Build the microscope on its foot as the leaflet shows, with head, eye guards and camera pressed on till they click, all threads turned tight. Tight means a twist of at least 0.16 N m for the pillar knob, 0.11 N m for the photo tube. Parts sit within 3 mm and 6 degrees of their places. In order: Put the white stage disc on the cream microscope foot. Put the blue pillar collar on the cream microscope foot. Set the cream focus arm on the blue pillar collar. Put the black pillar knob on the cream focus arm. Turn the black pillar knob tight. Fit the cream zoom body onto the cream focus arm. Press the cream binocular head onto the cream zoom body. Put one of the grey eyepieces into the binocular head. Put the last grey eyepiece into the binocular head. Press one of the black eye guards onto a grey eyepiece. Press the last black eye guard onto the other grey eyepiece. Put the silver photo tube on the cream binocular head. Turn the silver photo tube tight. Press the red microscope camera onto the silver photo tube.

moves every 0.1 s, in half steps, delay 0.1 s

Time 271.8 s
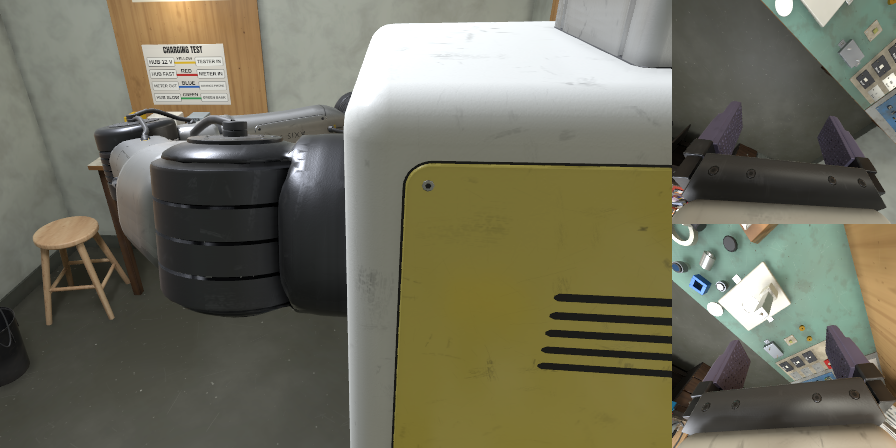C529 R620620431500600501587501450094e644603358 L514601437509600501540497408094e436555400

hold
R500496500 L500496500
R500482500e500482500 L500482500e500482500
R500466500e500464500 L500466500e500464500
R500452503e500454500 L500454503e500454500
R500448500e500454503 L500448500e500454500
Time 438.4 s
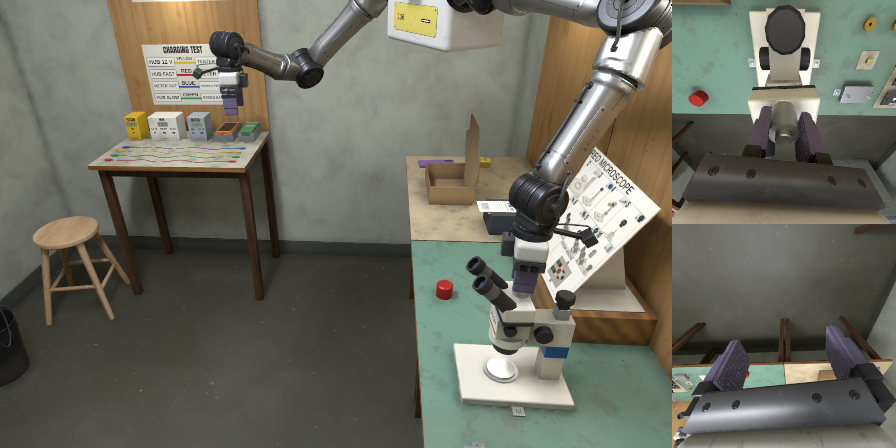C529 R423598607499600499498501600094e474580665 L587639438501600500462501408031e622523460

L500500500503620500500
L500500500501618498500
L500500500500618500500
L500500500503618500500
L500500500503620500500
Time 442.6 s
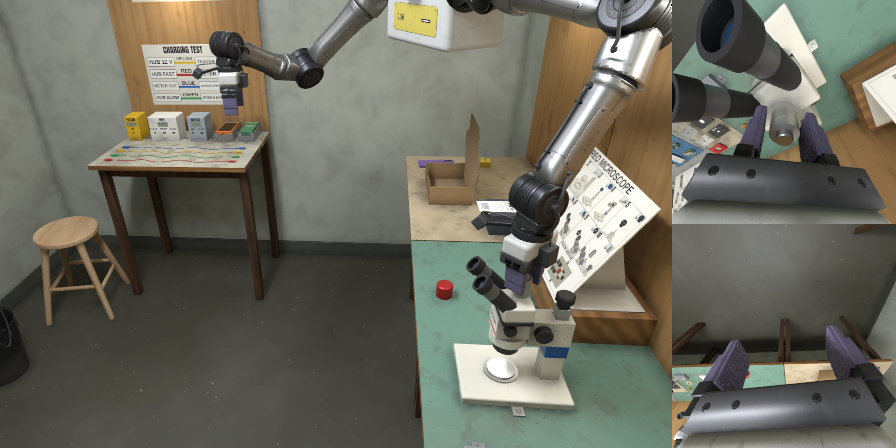C529 R423598607499600499498501600094e474580665 L587639438502600500574499568041e622523460

hold
L500500500500496500500
hold
hold
L500500500500508500500
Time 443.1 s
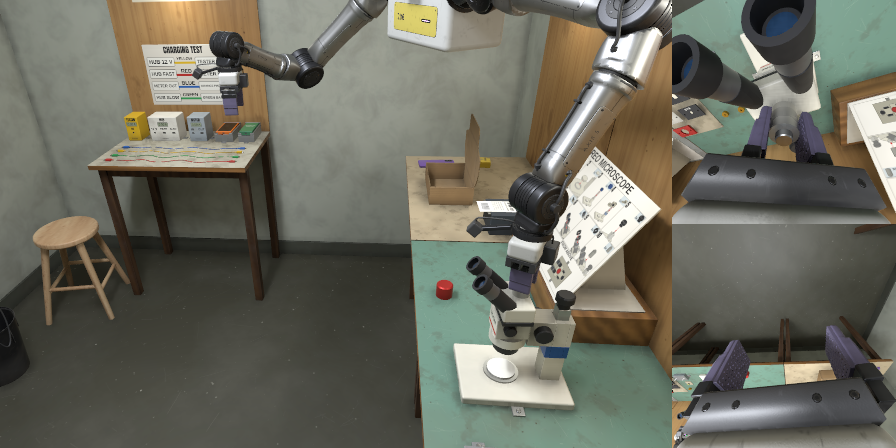C529 R423598607499600499498501600094e474580665 L587639438502600499558500581031e622523460

L500500500503550500495
L500500500503594500500
L500500500503614500500
L500500500503618500500
L500500500503618500500
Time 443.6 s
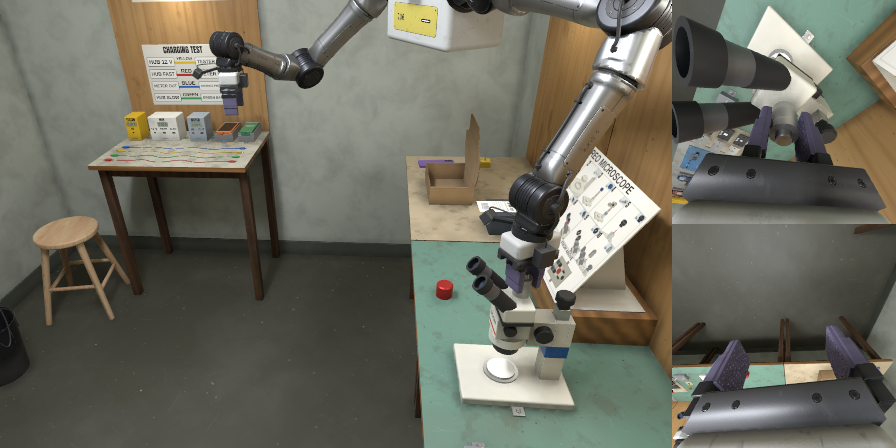C529 R423598607499600499498501600094e474580665 L586639438501600500599499515031e622523460

L500500500501618498500
L500500500501618498500
L500500500503620500500
L500500500501620498500
L500500500501618498500
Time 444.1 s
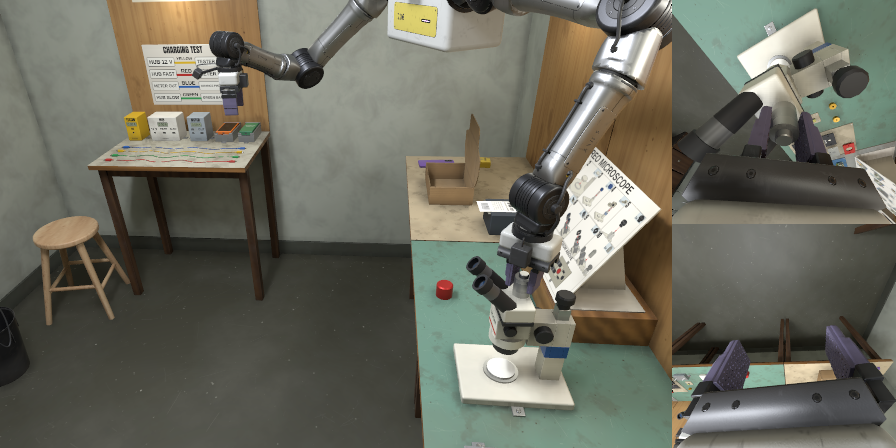C529 R423598607499600499498501600094e474580665 L586639438501600500566499425031e622523460

L500500500501618498500
L500500500501618498500
L500500500501618498500
L500500500500618500500
L500500500502620501500
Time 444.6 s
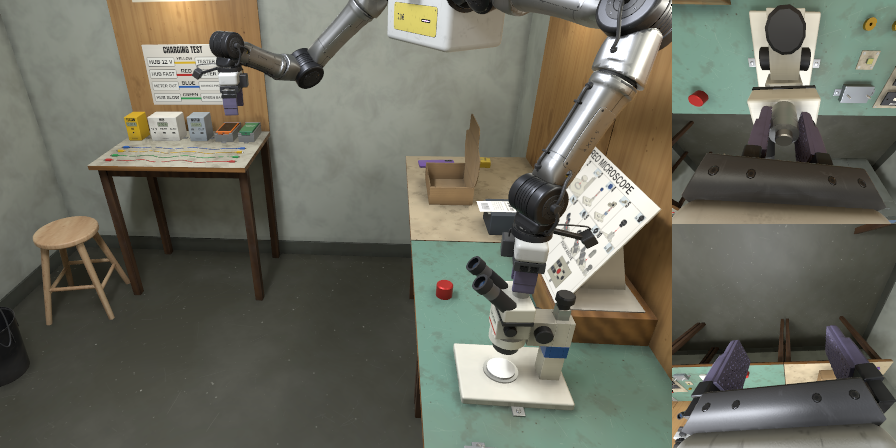C529 R423598607499600499498501600094e474580665 L586639438501600500462501408031e622523460

L500500500503620500500
L500500500500618500500
L500500500502618501500
L500500500503618500500
L500500500502618501500
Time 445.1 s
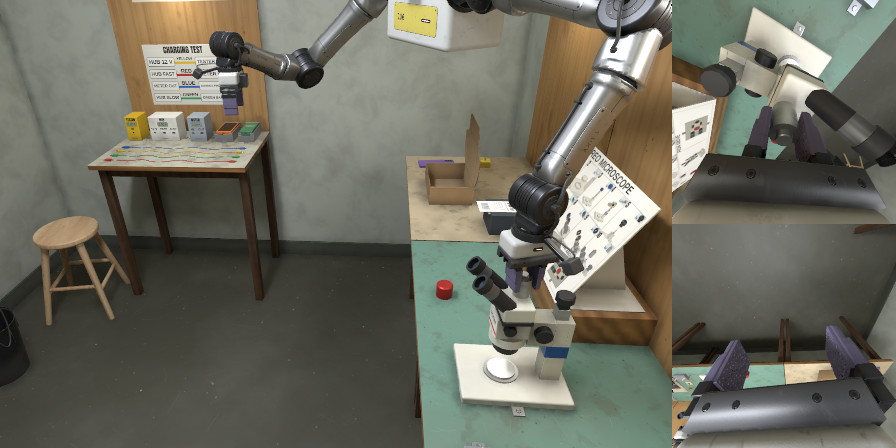C529 R423598607499600499498501600094e474580665 L587639438502600500400502493031e622523460

L500500500502618501500
L500500500502610501500
L500500500502570501500
L500500500500526500500
hold
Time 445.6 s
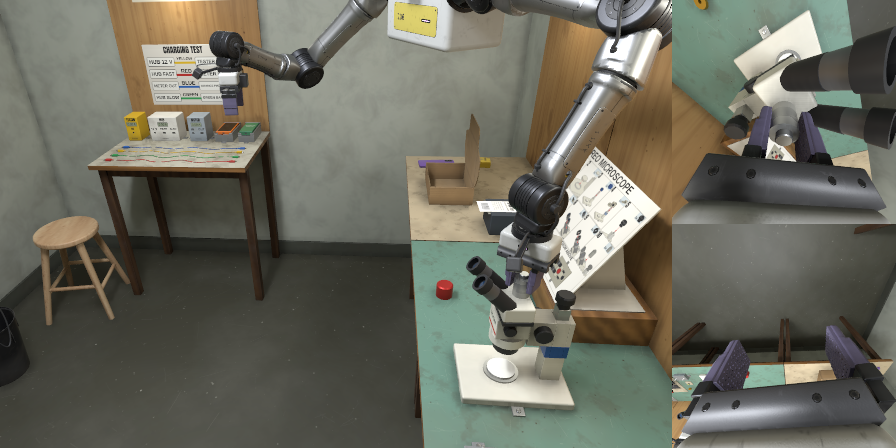C529 R423598607499600499498501600094e474580665 L587639438502600500431501572031e622523460

hold
L500500500500500500510
hold
hold
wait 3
L500500500500490500500
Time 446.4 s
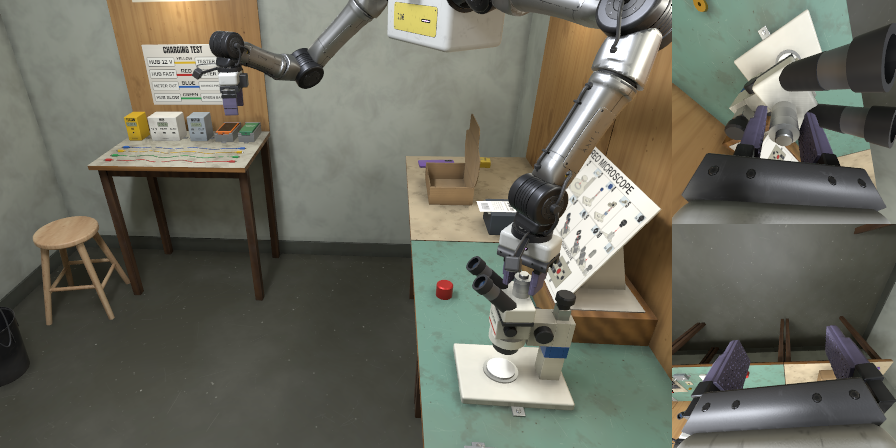C529 R423598607499600499498501600094e474580665 L587639438502600500431501572041e622523460

L500500500500450500500
L500500500499408502500
L500500500497386500500
L500500500498382499500
L500500500500382500500
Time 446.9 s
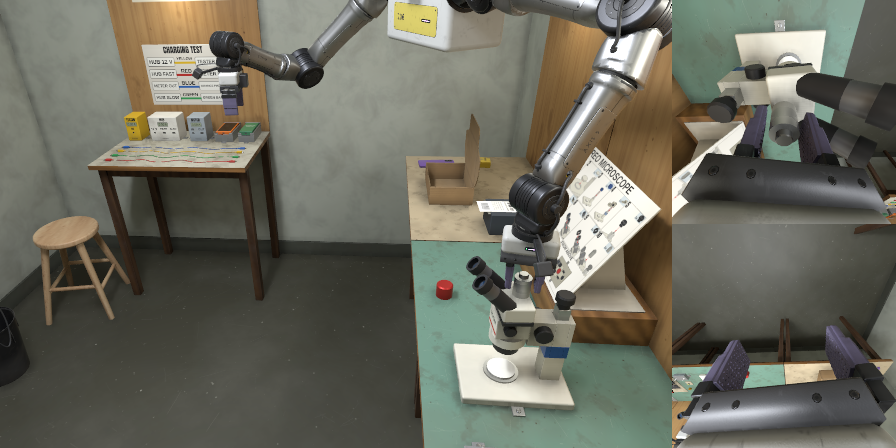C529 R423598607499600499498501600094e474580665 L587639438501600500402501522041e622523460

L500500500497382500500
L500500500497382500500
L500500500497382500500
L500500500500380500500
L500500500500380500500
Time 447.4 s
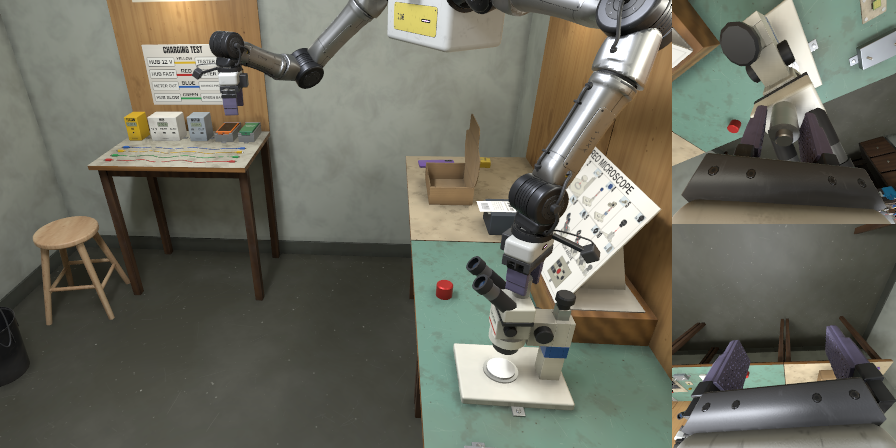C529 R423598607499600499498501600094e474580665 L587639438501600499437500422041e622523460

L500500500497382500500
L500500500497382500500
L500500500498382499500
L500500500500382500500
L499500502499382502500
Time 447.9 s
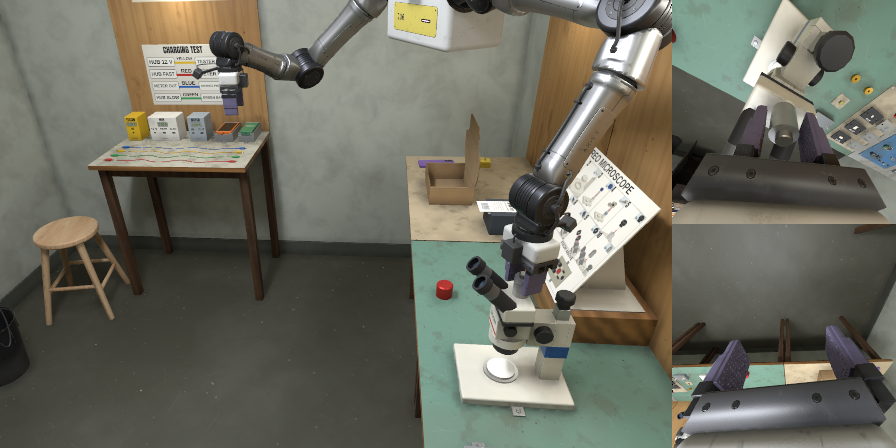C529 R423598607499600499498501600094e474580665 L587639438502600500542499409041e622523460

L500500500497382500500
L500500500498382499500
L500500500497380500500
L500500500497380500500
L500500500499382502500
